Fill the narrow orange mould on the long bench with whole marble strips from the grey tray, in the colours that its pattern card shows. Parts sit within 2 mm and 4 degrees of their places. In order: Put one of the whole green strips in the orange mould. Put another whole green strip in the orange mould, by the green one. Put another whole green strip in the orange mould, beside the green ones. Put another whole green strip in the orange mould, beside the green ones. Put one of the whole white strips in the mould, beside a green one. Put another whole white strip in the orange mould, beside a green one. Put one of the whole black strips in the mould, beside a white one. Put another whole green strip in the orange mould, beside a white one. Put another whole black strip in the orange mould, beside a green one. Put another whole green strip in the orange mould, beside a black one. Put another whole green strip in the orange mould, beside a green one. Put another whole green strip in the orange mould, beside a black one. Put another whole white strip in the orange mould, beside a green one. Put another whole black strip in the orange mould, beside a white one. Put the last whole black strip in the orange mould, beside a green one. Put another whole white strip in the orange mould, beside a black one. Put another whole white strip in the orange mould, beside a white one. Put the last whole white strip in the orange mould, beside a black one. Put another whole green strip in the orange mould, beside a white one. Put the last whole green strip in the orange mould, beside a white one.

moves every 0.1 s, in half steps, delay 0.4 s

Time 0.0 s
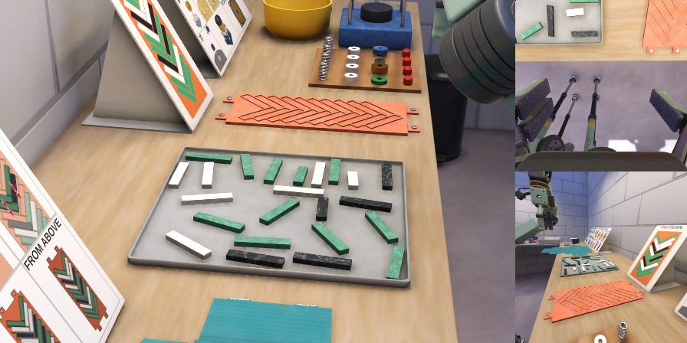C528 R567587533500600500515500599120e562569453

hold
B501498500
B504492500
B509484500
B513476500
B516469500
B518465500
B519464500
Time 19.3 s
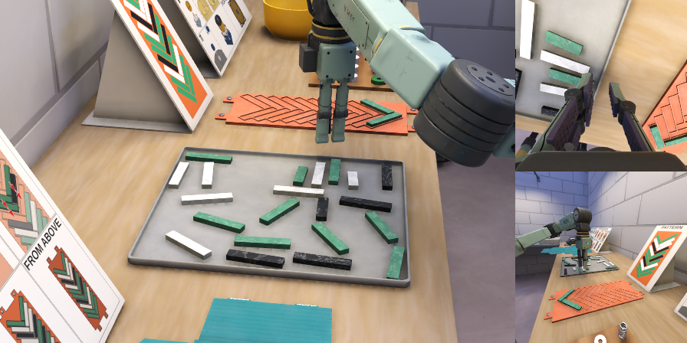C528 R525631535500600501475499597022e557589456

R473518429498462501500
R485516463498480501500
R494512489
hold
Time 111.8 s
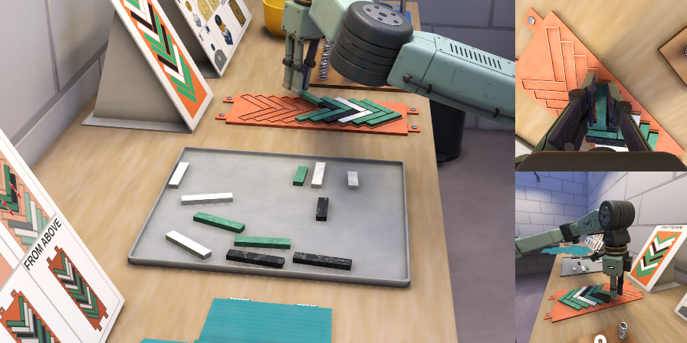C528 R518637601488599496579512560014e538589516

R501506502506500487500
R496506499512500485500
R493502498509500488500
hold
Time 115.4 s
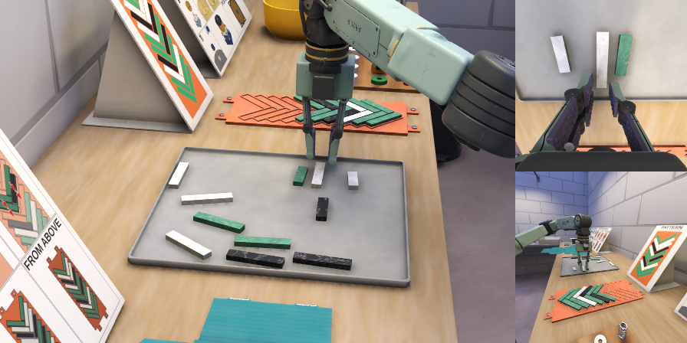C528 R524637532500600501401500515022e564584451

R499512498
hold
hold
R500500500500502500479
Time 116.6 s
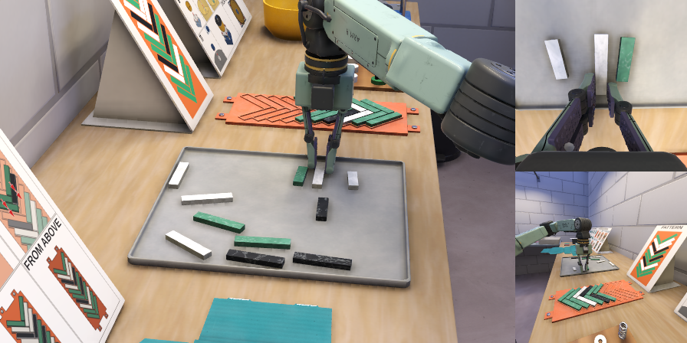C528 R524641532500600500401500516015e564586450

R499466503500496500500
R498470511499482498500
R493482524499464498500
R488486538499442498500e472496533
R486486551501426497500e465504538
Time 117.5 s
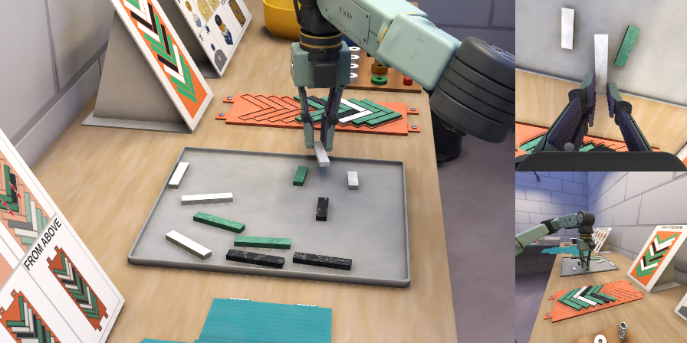C528 R523634538502600501402502483014e561582455

R483498559504410499500e474506539
R483500559504410501500e476504540
R483504559505410502500e475510538
R485506560505408502500e477506542
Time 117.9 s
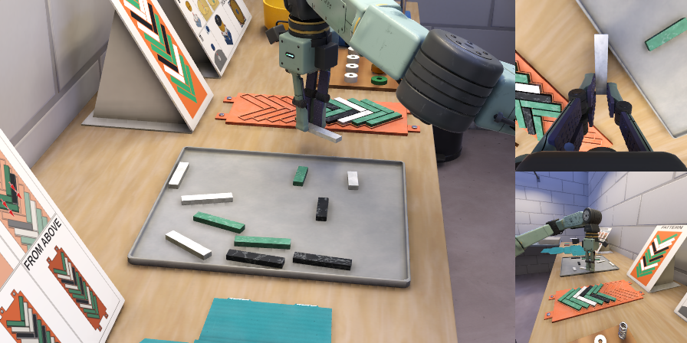C528 R519632551503600505434505425014e553583465

R485508558505410502500e477508544
R484510557506412504500e481500547
R487512547503426503500e489488542
R491512535503448503500e490500531
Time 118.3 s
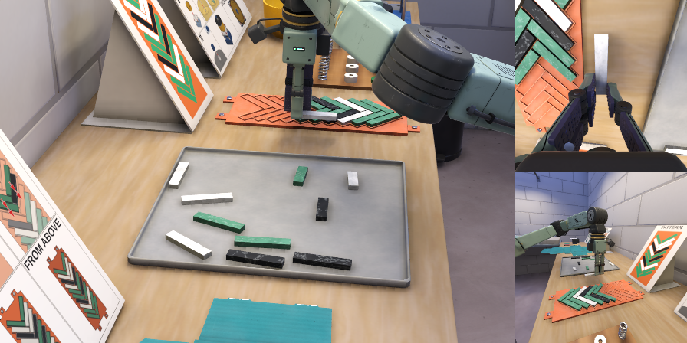C528 R515632565498600508497508400014e548584474

R495510517503474503500e488520515
R498510505e489526504
R500506500500498500500e494516500
hold
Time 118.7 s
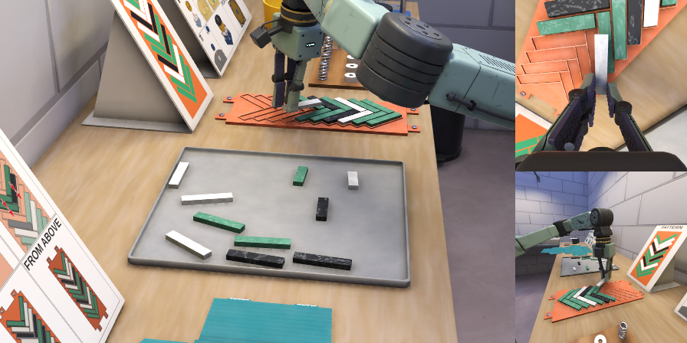C528 R513635576491599507553511416014e544584484

hold
R500510500
R502520499499502498500
R504518501501502497500
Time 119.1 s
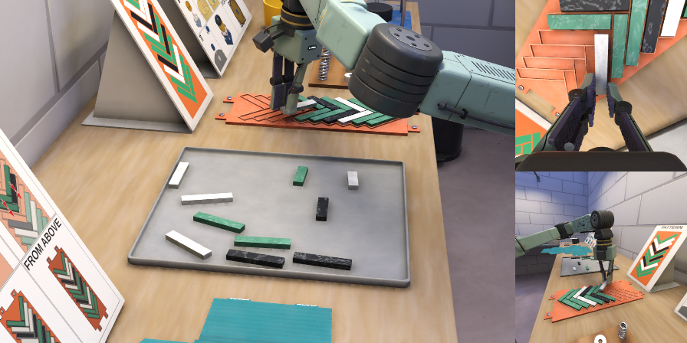C528 R512636577489599508559512420014e542588486

R504508501501500497500
R504504499500500494500
R503504497497500491500
R500504500490500489500
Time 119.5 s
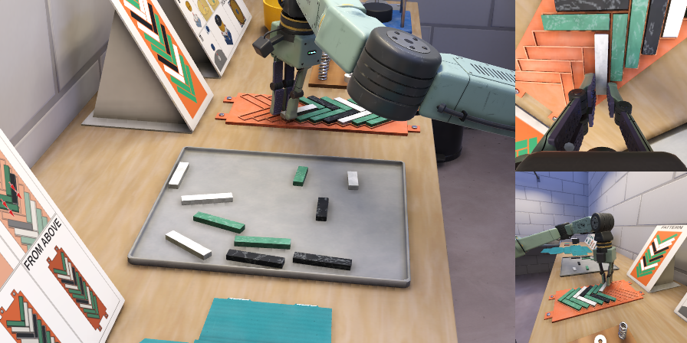C528 R512639577490599507559512420014e541589486

R497504503483500489500
R496504501488500491500
R498502501
hold
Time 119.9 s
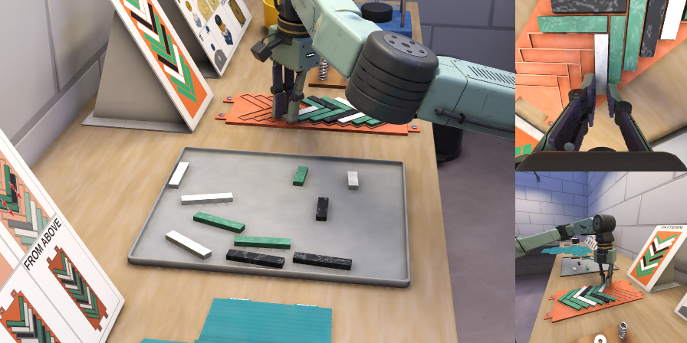C528 R513640577495600506560508420014e541590486

hold
R499502498500500500510
R499502498500500500507
hold
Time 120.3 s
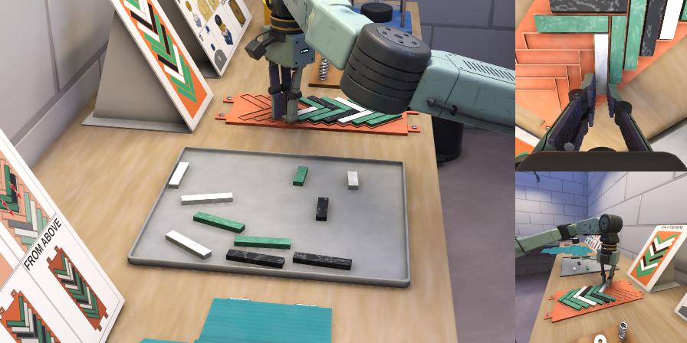C528 R512640577500600500560500420014e539589492

R500502500
R500496500
R500484500
R497474486500504500500
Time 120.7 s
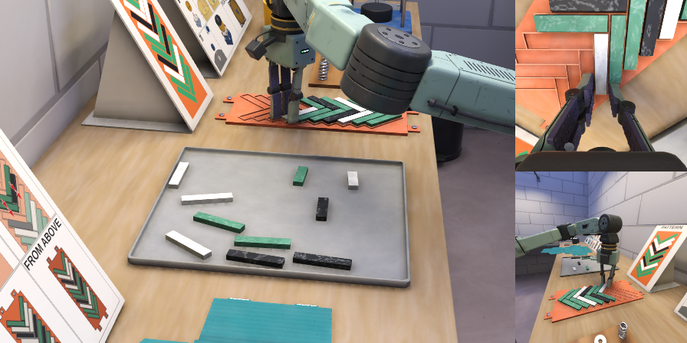C528 R512640577500600500560500420021e539589492

R492476465500510500500
R486482435500516500500
R482484407500522500500
R480484388500526500500
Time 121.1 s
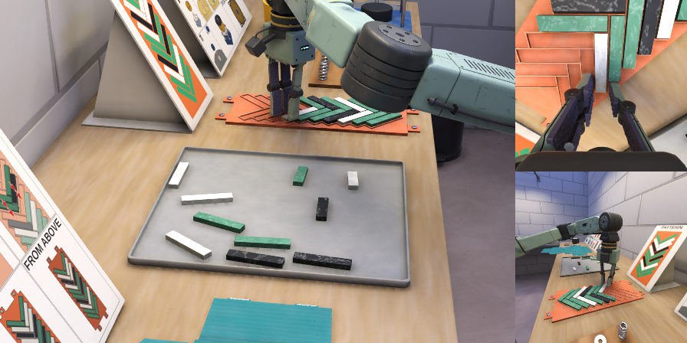C528 R512638577500600500559500420022e540589492

R479486380500528500500
R477488375500530500500e538520415
R475490375499530498500e540518422
R475494375497530499500e552490431
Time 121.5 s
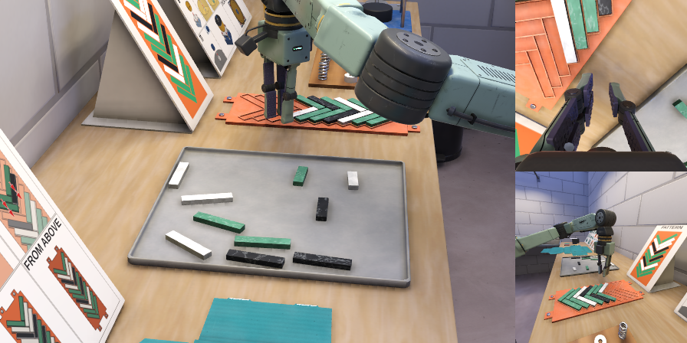C528 R509634560500600500548500412022e543588481

R475496375498530501500e557488433
R477498376500528500500
R477504375499528498500e547506447
R476506377498530501500e549490457
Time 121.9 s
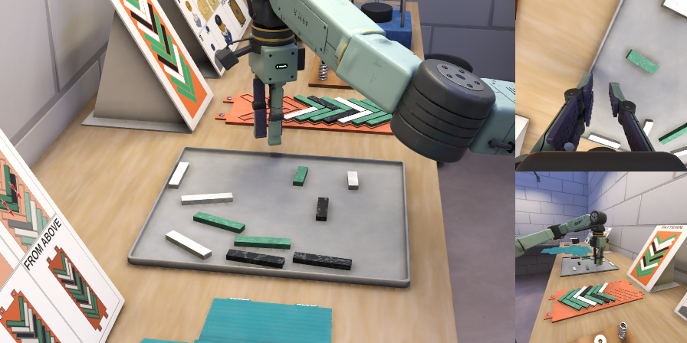C528 R504631533500600501526500404022e552591462

R475506375498530501500
R477510376500530500500
R477514376500530500500
R479514387498528501500
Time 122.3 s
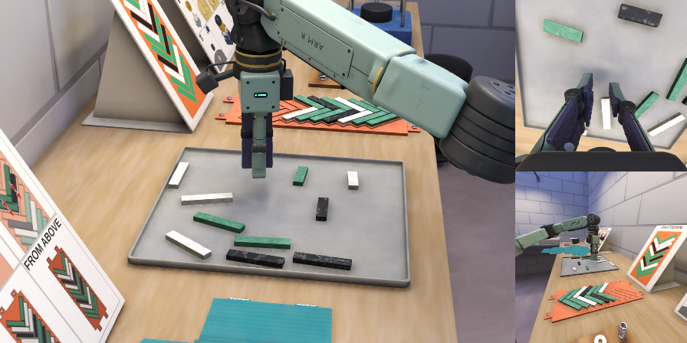C528 R499631505500600501505501400022e563591448

R484514419498520501500
R489516451498512501500e511492494
R495514479e508482499
R499506496498502501500e505484502
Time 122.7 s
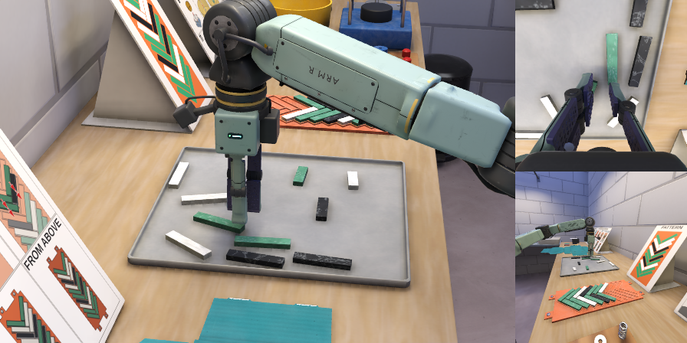C528 R493634478500600501482501402022e572593440

Re503494501
hold
hold
hold
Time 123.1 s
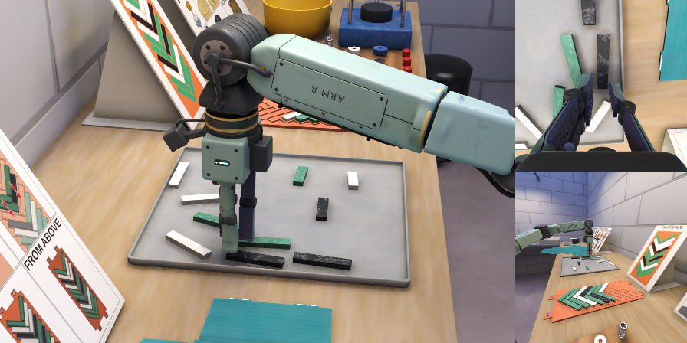C528 R492637468500600500474500403022e575593438

R500512500
R499520498
R499518498
R500512500
hold
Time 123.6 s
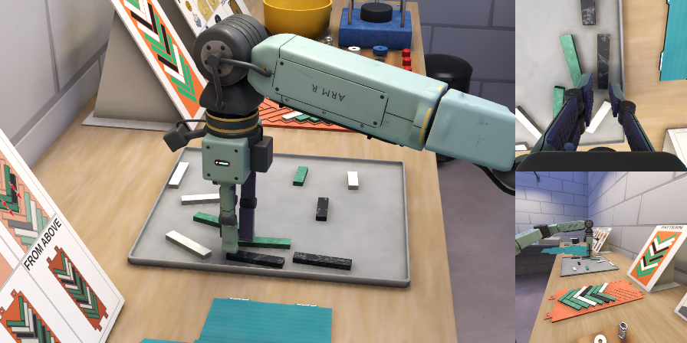C528 R492637469500600500474500403022e575592439

hold
R500500500500502500479
hold
R500500500500500500500
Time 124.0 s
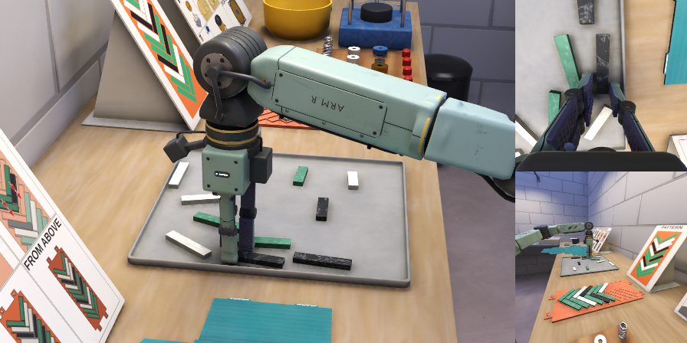C528 R492641468500600500474500403022e575594438

hold
hold
hold
hold
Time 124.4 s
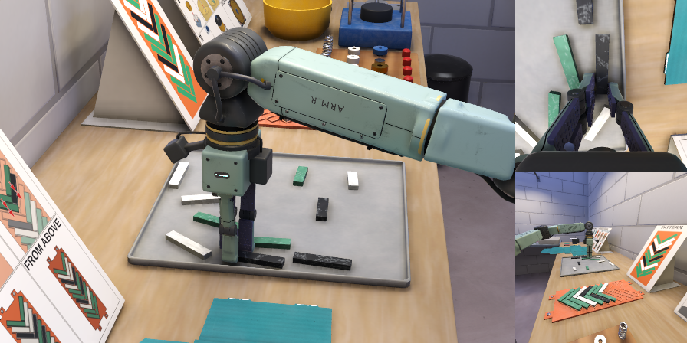C528 R492641468500600500473500404015e575594438

hold
R500500500500500500510
R500500500500500500507
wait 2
R500492500
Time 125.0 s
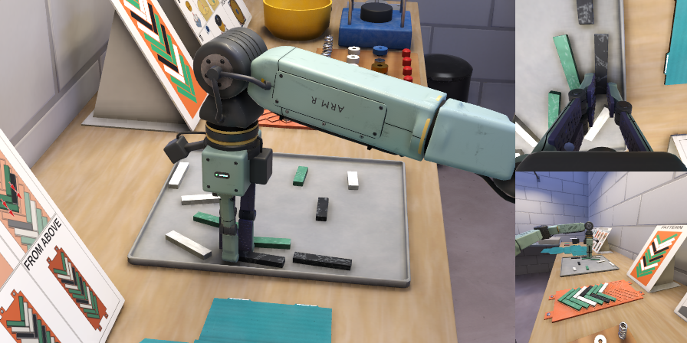C528 R492641468500600500473500404015e575594438

R500476500
R500474500
R500486500
hold
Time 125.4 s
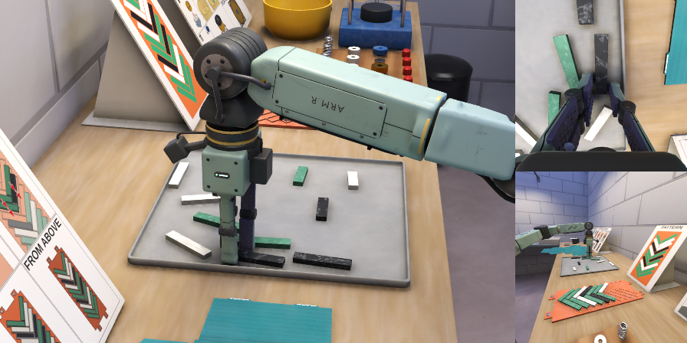C528 R492641468500600500473500404022e575594438

hold
R496502501
R492504503
hold
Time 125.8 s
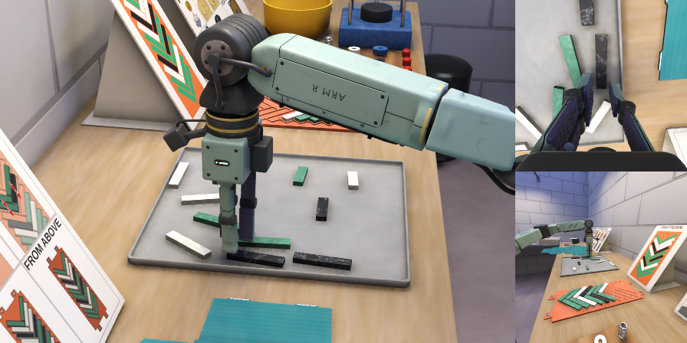C528 R492636468500600500473500404022e575592439

R497500499
hold
hold
R504506501
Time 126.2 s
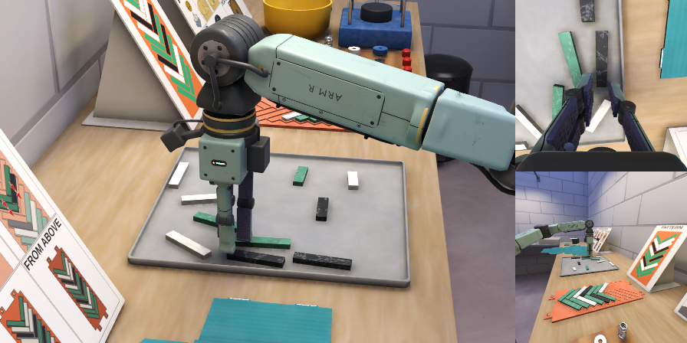C528 R491637469500600500473500404022e574592439

R510510499
R508512497
R502512499
R500512500
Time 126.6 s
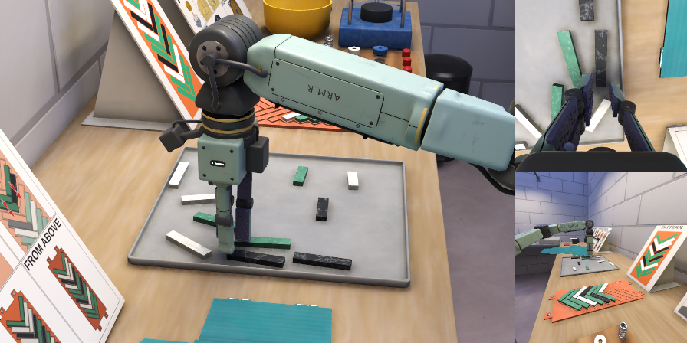C528 R490637469500600500473500404022e574592439

R500510500
hold
R501502502
R501500502500500500479
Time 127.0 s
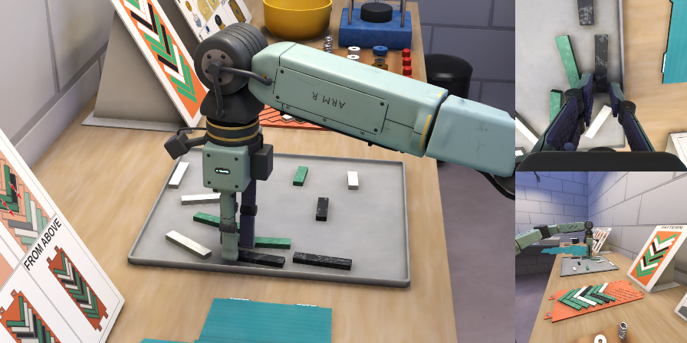C528 R492640468500600500473500404022e575593438

R500500500
hold
hold
hold
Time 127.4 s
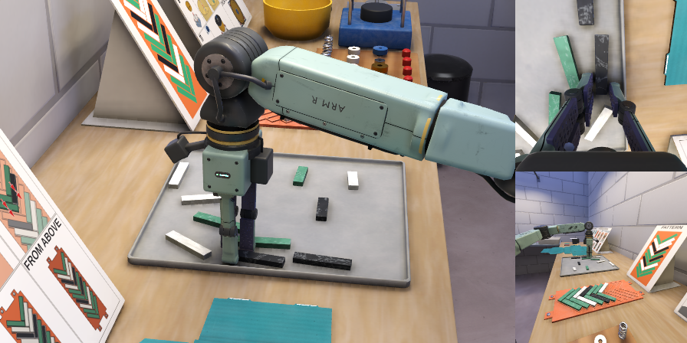C528 R492641468500600500473500404022e575594438

hold
hold
hold
hold
hold
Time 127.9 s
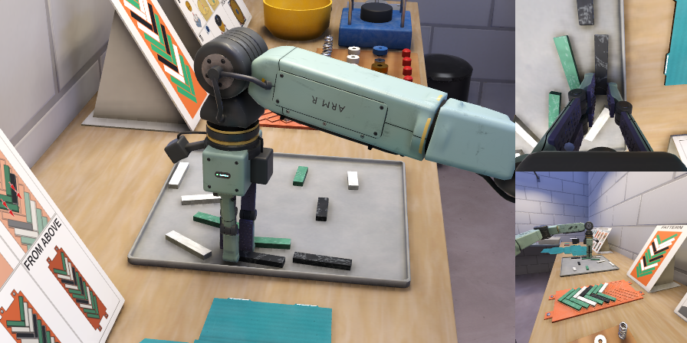C528 R492641468500600500473500404015e575594438

R500482500
R499468504500498500500
R502470525500494500500
R507480550502488499500
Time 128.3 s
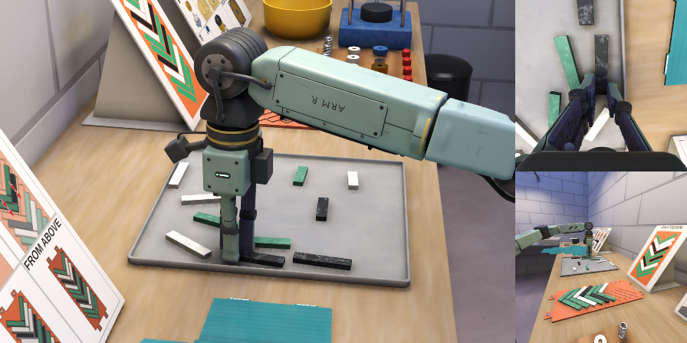C528 R492641468500600500473500404014e575594438

R512488581503482501500
R513488603503476501500
R514488618504472501500
R516490624506470500500
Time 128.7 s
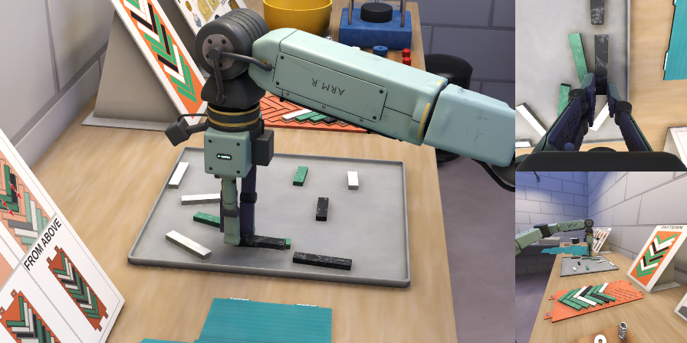C528 R492635472500600500477500403014e575591439

R516492624506470500500
R516494624504470501500
R515496626504470501500
R516498630505470502500e452502551
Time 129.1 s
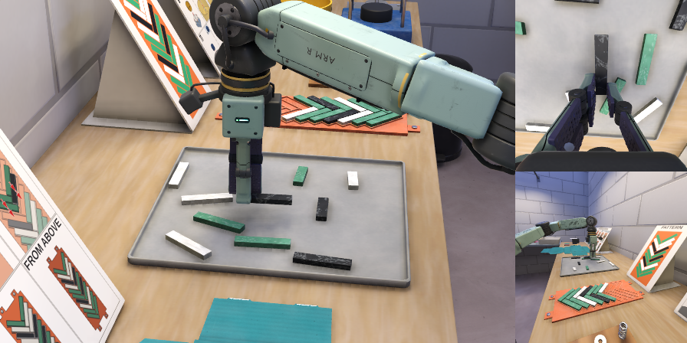C528 R495633496499600502496502400014e571587444

R518500627505470502500e447516553
R518504627505470502500e452504562
R514504624505470502500e454500569
R515506626505470502500e450514575
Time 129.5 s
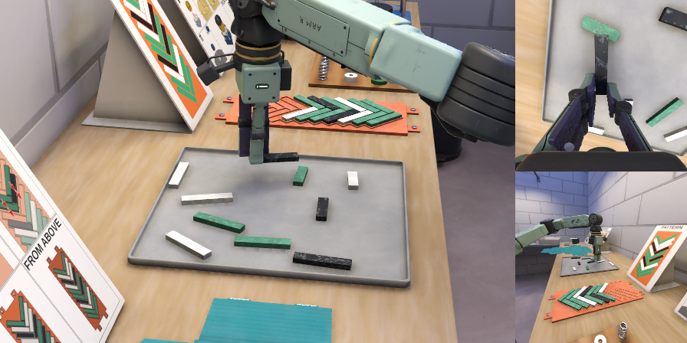C528 R499631523498600505519505402014e563582453

R515508626503470503500e455508582
R516510622504470505500e464494585
R514510599504476505500
R508510571503482503500
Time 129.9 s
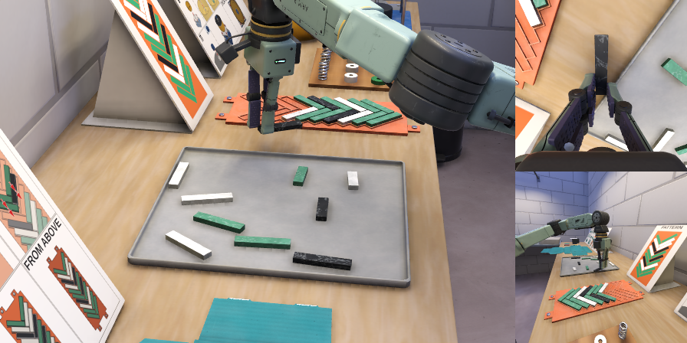C528 R502632551495600507540508409014e552584467

R504510535
R501510510
hold
hold
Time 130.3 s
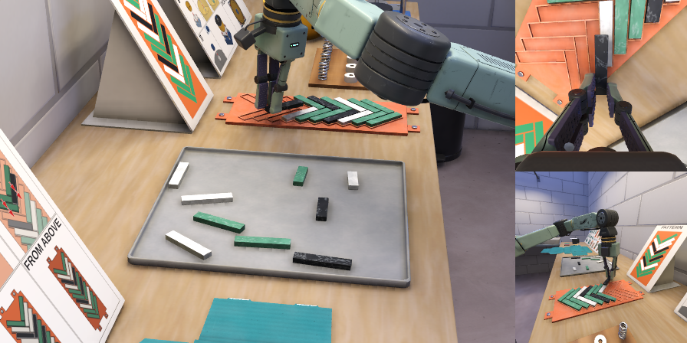C528 R506634575491599507557511419014e543584485

hold
R499512498
R499522498
R502518499501498497500
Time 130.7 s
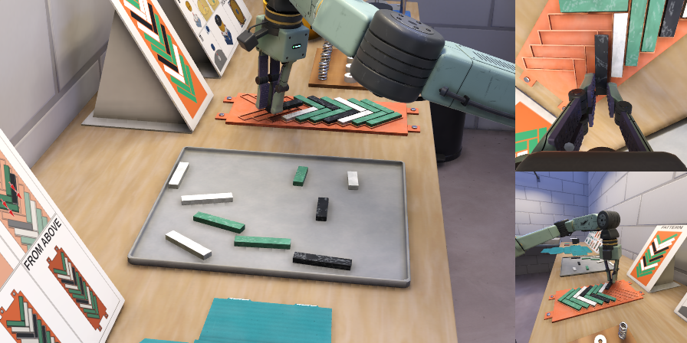C528 R506636578490599508559512420014e542584489

R505508502
R504504501501500496500
R501504497497500491500
R497506499490500489500
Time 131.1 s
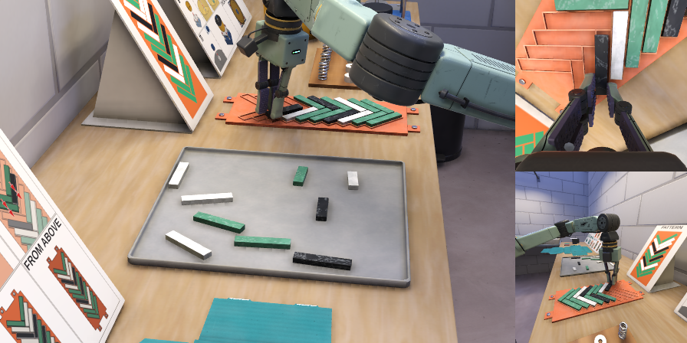C528 R506639578490599508559512420014e542585488

R496504501483500489500
R496502501489500493500
hold
hold
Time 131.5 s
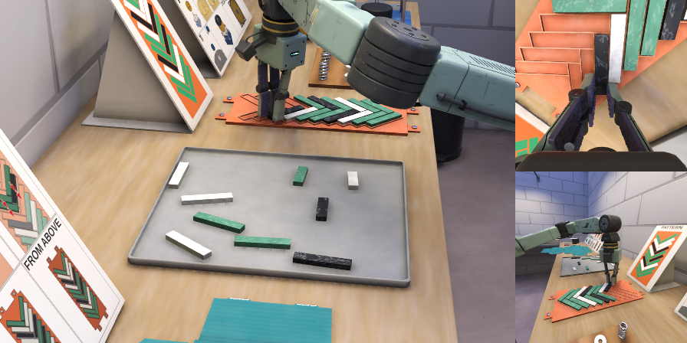C528 R506640578496600507560508420014e541586489

R498502501500500500510
R498502501500500500507
hold
hold
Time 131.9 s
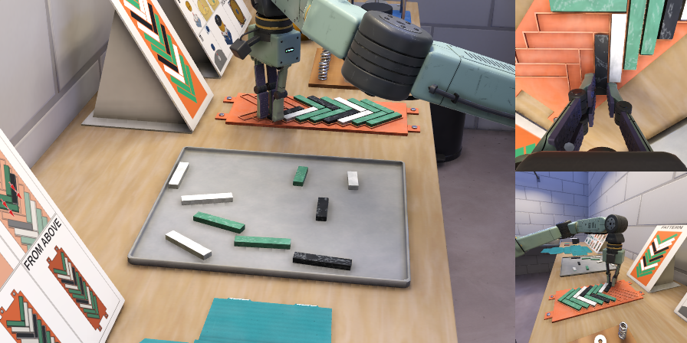C528 R506640578500600500560500420014e540586495

R499498498
R499488498
R501478496
R506476475498506501500
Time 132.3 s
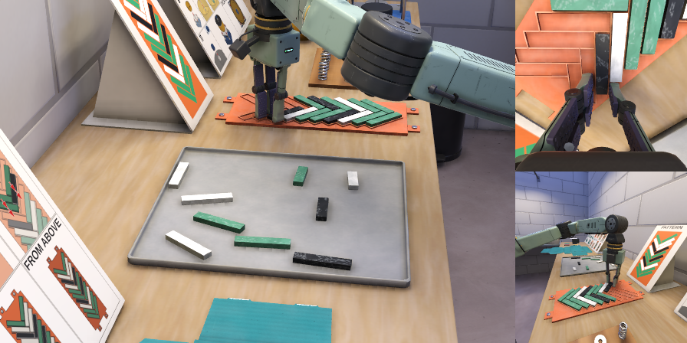C528 R506640578501600500560500420021e540586495

R511480447498512501500
R517482416500518500500
R523482390502524499500
R525484372500528500500e547508386
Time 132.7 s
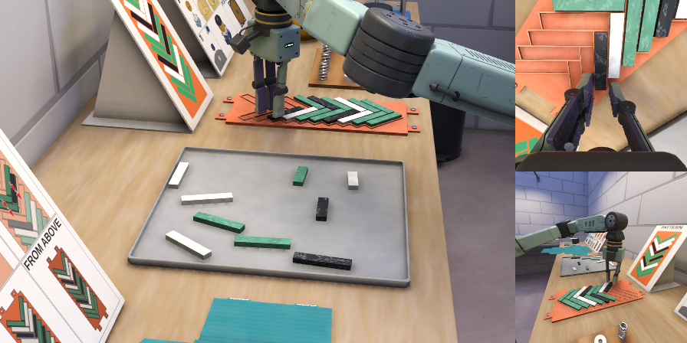C528 R506637577500600500560500420022e540585494

R525486368499528498500
R526490370499528498500
R527492365499530498500
R525496368499530498500
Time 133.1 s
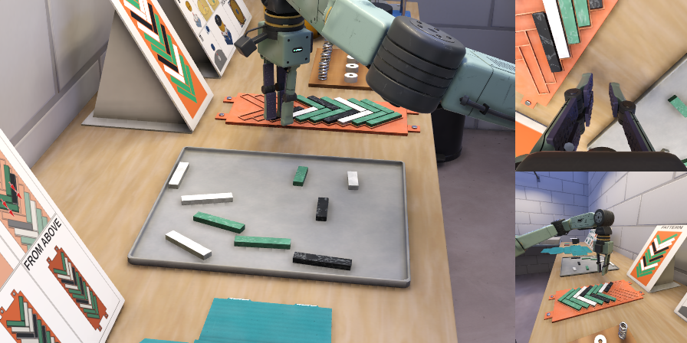C528 R510633557499600500547501411022e546583478

R525498366497530499500
R525502368497528499500e588506426
R526504364499528498500e598508429
R527506365499530498500e602500441
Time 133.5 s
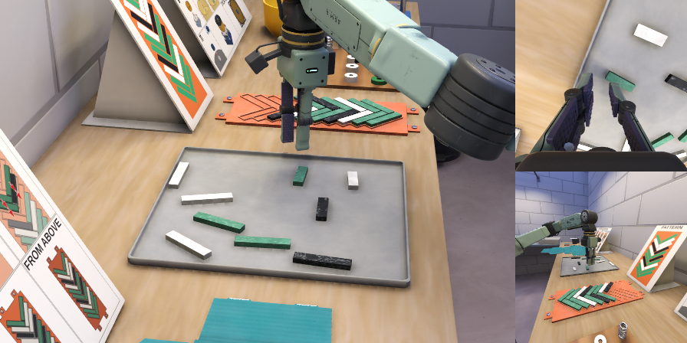C528 R516631528499600501526501403022e560587454

R527510367497530499500e603504449
R526512370497528499500e601496462
R524514371499528498500e594498471
R520514395499522498500e569512478
